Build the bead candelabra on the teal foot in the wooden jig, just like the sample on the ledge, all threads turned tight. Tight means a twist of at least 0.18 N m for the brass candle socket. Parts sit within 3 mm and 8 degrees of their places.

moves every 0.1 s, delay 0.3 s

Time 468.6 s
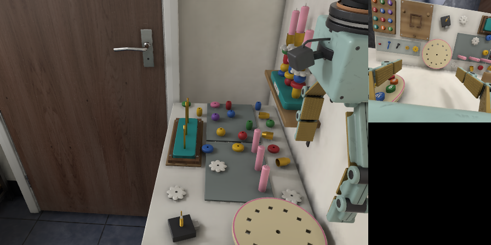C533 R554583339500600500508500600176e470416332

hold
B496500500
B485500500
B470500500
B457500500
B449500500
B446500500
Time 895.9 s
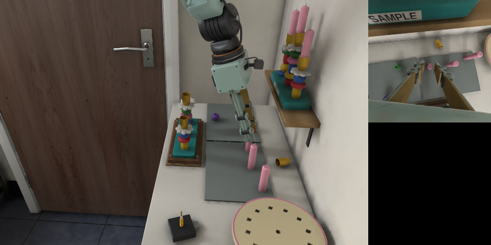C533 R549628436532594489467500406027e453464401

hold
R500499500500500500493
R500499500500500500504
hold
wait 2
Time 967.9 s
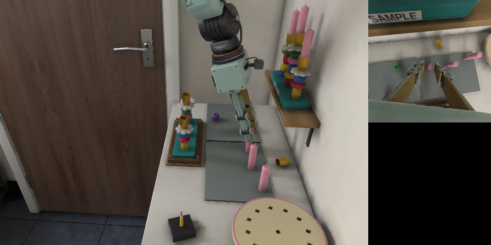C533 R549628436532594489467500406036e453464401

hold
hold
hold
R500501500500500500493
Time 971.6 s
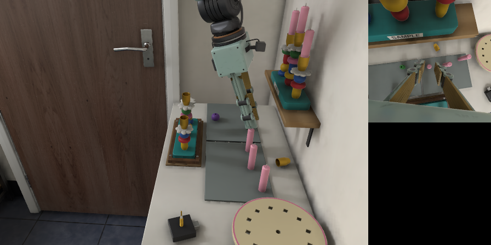C533 R549616436532594489467500406036e449456399

R501515500
R501529499
R501533499
R500522499
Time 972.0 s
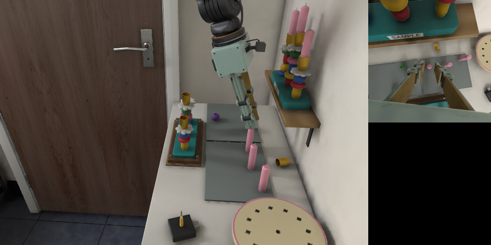C533 R549617436532594489467500406036e449458399

R500510501
hold
hold
R500499499500500500478
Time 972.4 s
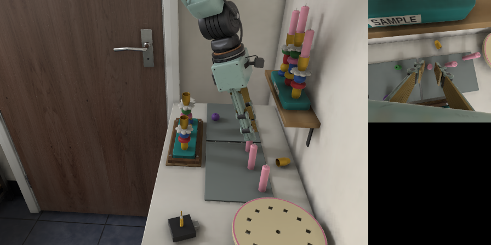C533 R550628436532594488467500406036e453464401

hold
hold
hold
hold
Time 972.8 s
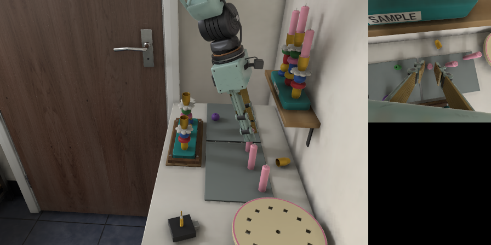C533 R550628436532594488467500406023e453464401

hold
R500500500500500500493
R500500500500500500504
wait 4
R500491500
R500484500
R499490500
R500504501
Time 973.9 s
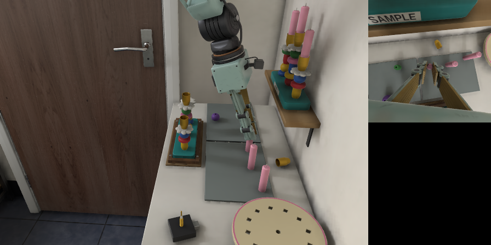C533 R550628436532594488467500406018e452463401

R501512501
R500510500
R500506500
hold
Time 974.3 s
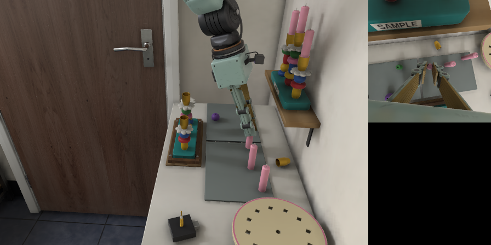C533 R549626436532594488467500406018e452463401

hold
hold
R500501500500500500511
hold
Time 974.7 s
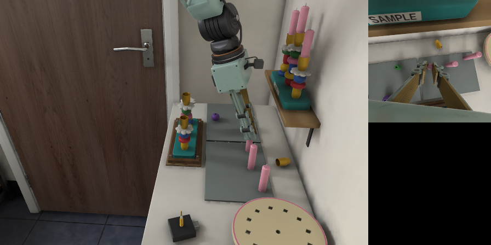C533 R549628436532594488467500406018e453464401

R500500500
hold
hold
hold
hold
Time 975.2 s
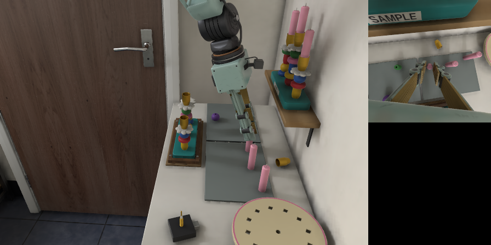C533 R549628436532594488467500406030e453464401

hold
R500483500
R500468500500500500506
R499467500
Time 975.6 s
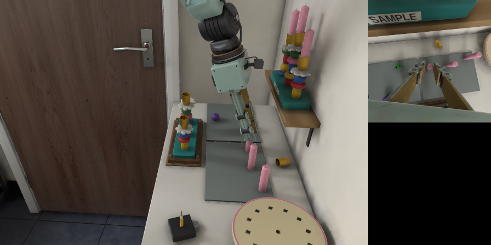C533 R549628436532594488467500406030e453464401

R500481500
R500493500500500501500
hold
hold
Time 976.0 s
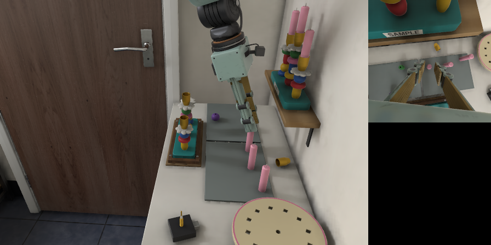C533 R549617436533594489467500406036e449457399

hold
hold
hold
R500516500
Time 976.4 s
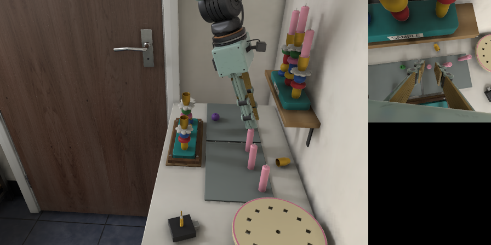C533 R549616436532594489467500406036e449456399

R500530500
R501533500
R500522500
R500510501
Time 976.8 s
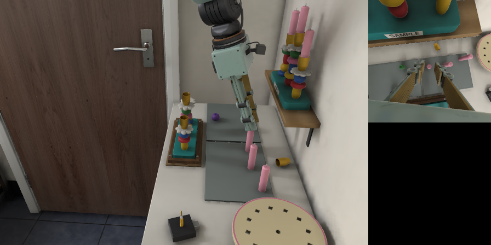C533 R549622436532594489467500406036e451460400

hold
hold
R500499500500500500478
hold
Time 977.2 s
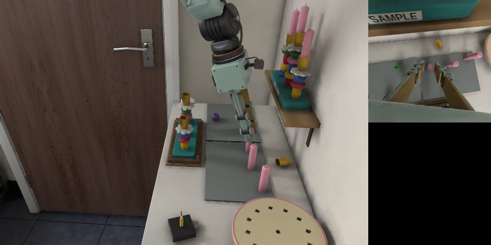C533 R549628436532594489467500406036e453464401

hold
hold
hold
hold
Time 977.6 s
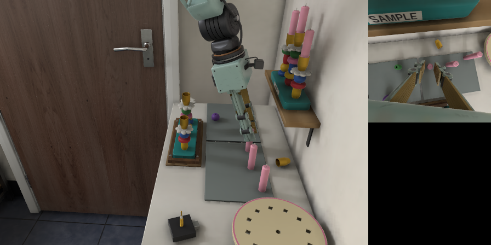C533 R550628436532594489467500406020e453464401

hold
R500500500500500500493
R500500500500500500504
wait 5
R500491500
R500484499
R499490499
R500504500
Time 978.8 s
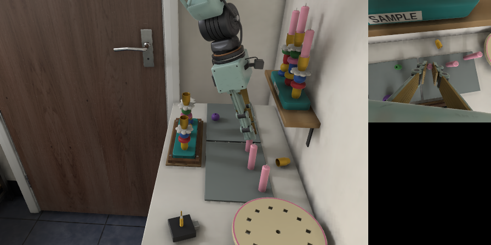C533 R550628436532594489467500406018e452463401

R500512500
R500510500
R500506500
hold
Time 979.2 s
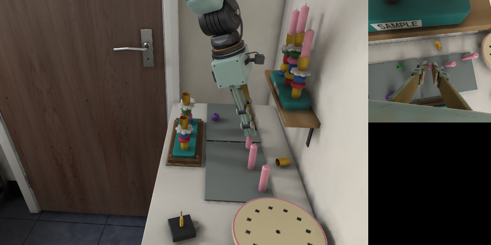C533 R549626436532594489467500406018e452463401

hold
R500500500
R500501500500500500511
hold
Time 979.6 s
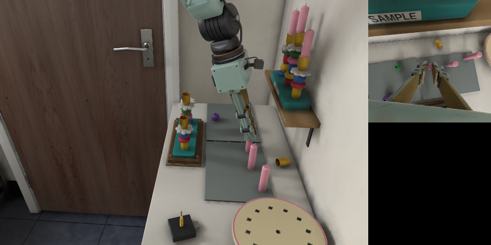C533 R549628436532594489467500406018e453464401

R500500500
hold
hold
hold
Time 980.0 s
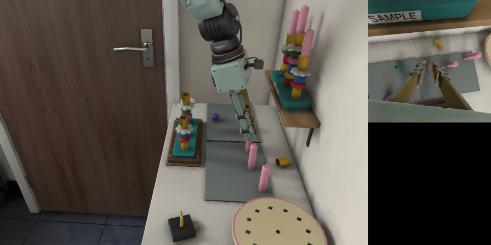C533 R549628436532594489467500406030e453464401

hold
hold
R500483500
R500467500500500500506
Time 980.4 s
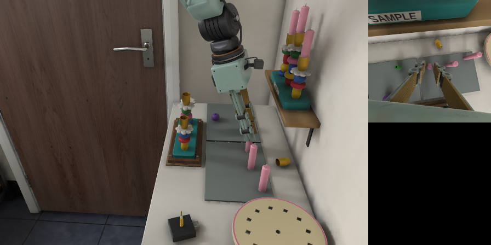C533 R549628436532594489467500406030e453464401

R499466500
R500481500
R500494500
hold
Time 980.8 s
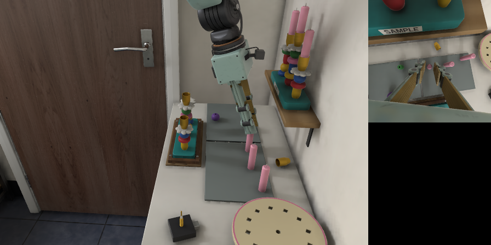C533 R549617436533594489467500406036e449457399

R500499500
hold
hold
hold
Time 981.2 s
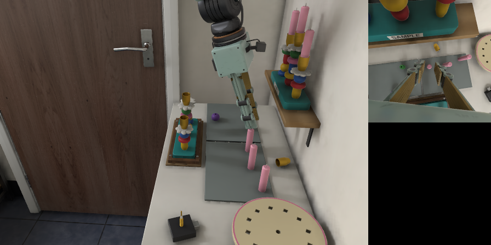C533 R549616436532594489467500406036e449456399

R501516500
R501530500
R501533500
R499522499
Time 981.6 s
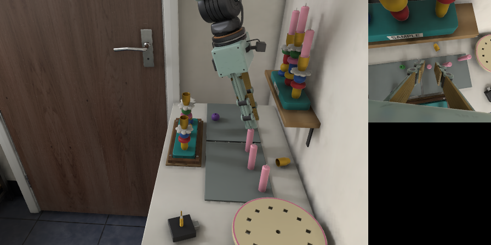C533 R549620436532594489467500406036e449458399

R500510500
hold
hold
R499499500500500500478
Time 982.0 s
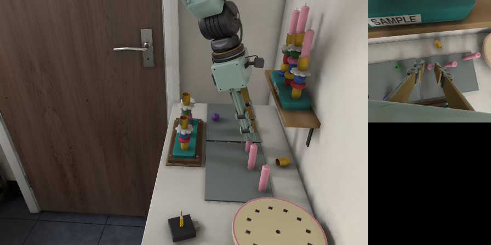C533 R549628436532594489467500406036e453464401

hold
hold
hold
hold
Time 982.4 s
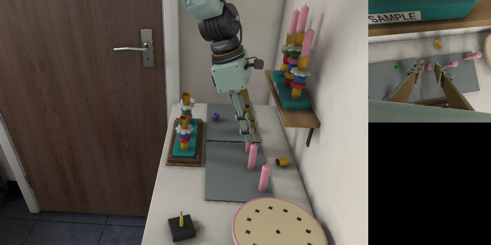C533 R549628436532594488467500406021e453464401

hold
R500500500500500500493
R500500500500500500504
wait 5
R500491500
R500484500
R500490500
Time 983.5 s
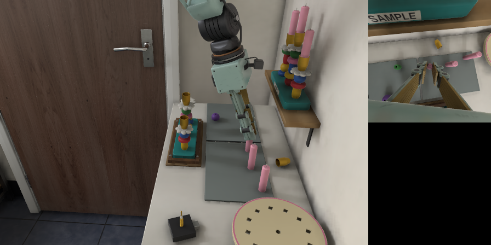C533 R549628436532594488467500406018e453464401

R501504500
R501512500
R500510501
R500506501
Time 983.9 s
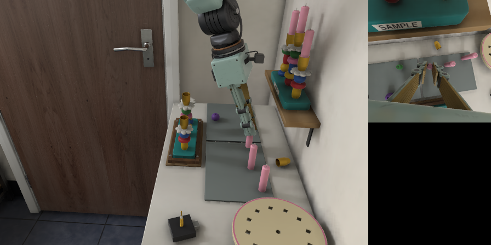C533 R549626436532594488467499406018e452462401

hold
hold
hold
R500501500500500500511
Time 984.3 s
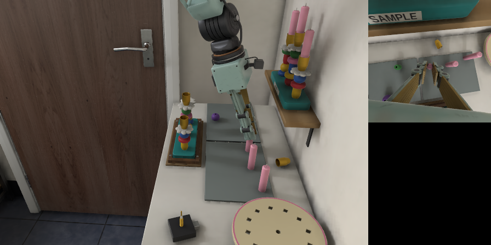C533 R549628436532594488467500406018e453464401

hold
hold
hold
hold
hold
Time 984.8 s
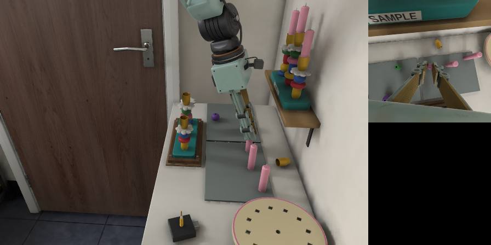C533 R549628436532594488467500406030e453464401

R500483500
R500467500500500500506
R499466499
R500481500
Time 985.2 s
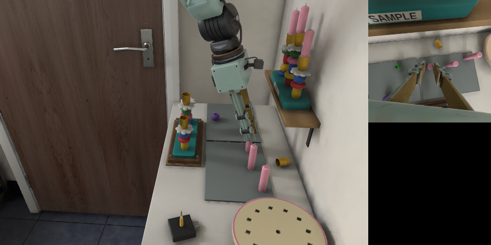C533 R550626436532594488467500406030e452462401

R500494500
hold
hold
hold
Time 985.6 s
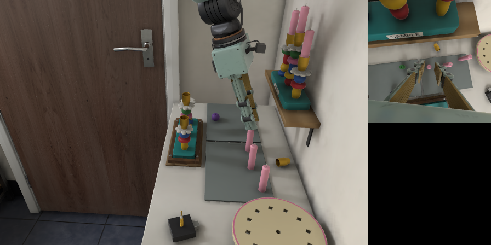C533 R549616436532594489467500406036e449456399

R500499500
hold
hold
hold
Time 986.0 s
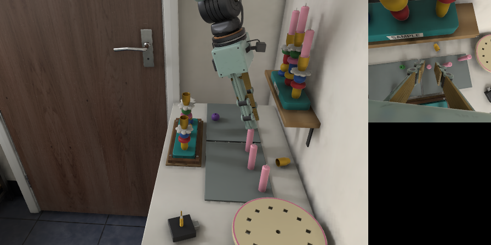C533 R549616436532594489467500406036e449456399

R501516500
R501530500
R501533500
R499522500
R500510500
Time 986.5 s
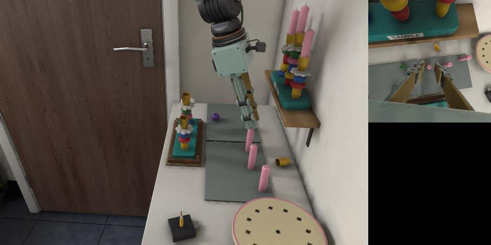C533 R549620436532594489467500406036e451460400

R500505500
hold
R500499500501500500478
R500500500
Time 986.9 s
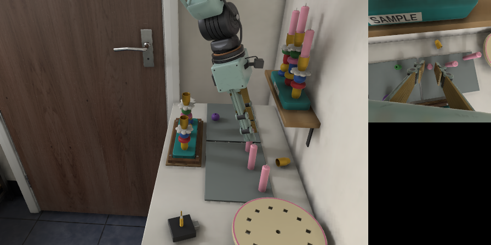C533 R550628436532594488467500406036e453464401

hold
hold
hold
hold
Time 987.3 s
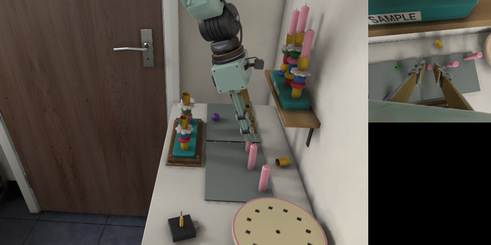C533 R550628436532594489467500406019e453464401

R500500500500500500493
R500500500500500500504
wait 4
R500491500
R500484500
R499490500
R500504500
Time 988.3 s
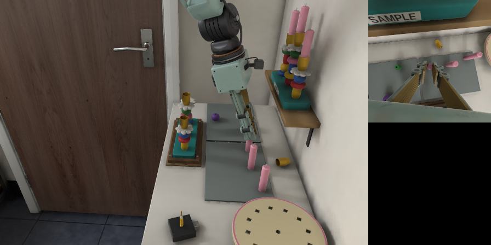C533 R550627436533594489467501406018e452463401

R501512500
R500510500
R500506500
hold
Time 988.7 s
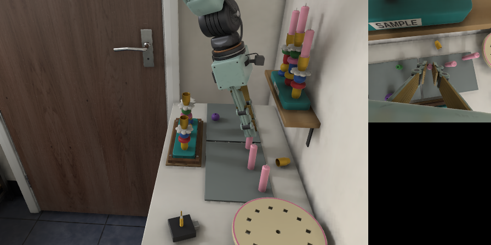C533 R550626436532594489467500406018e452463401

R500500500
hold
R500501500500500500511
R500500500
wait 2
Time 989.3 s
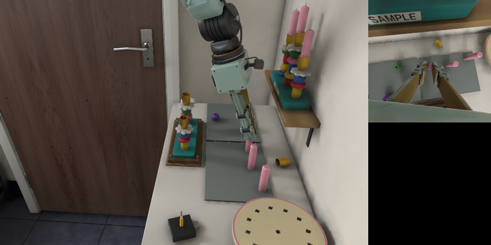C533 R550628436532594489467500406018e453464401

hold
hold
hold
hold
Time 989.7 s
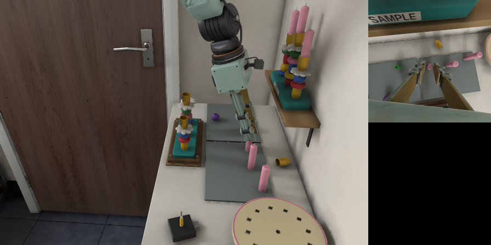C533 R550628436532594489467500406030e453464401

hold
hold
R500483500
R500468500500500500506
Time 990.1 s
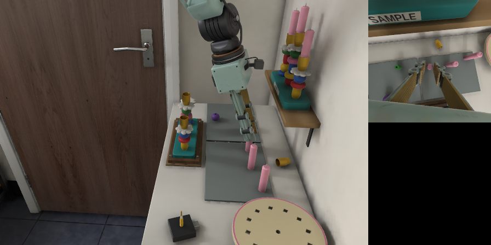C533 R550628436532594489467500406030e453464401

R499466499
R499480500
R500493500499501501500
R500497500
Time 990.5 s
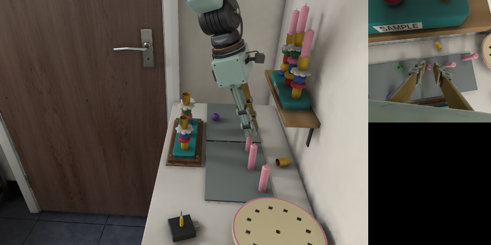C533 R549618436533594490467501406035e449457399

hold
hold
hold
hold
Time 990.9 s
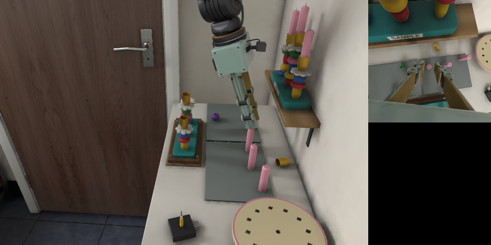C533 R549616436532594488466500406036e449457399

hold
R500515500
R500530500
R501533501
R500522500
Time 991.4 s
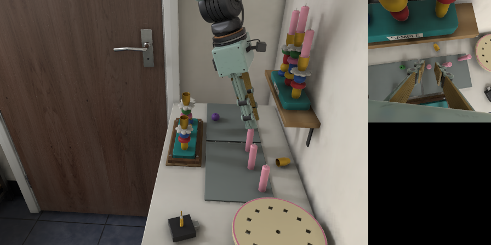C533 R549616436532594488466500406036e450458399

R500509500
R500504500
hold
R499500500500500500478
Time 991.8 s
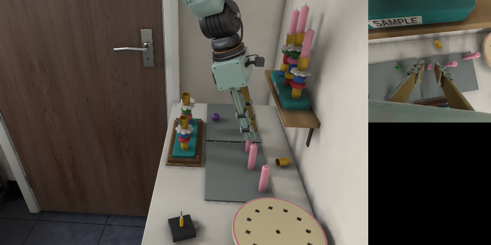C533 R549627436532594488466499406036e453464401

hold
hold
hold
hold
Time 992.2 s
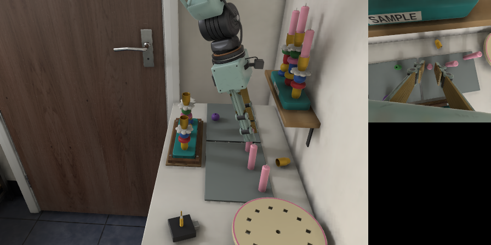C533 R549628436532594488466500406034e453464402

hold
R500500500500500500493
R500500500500500500504
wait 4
R500491500
R500484500
R500490500
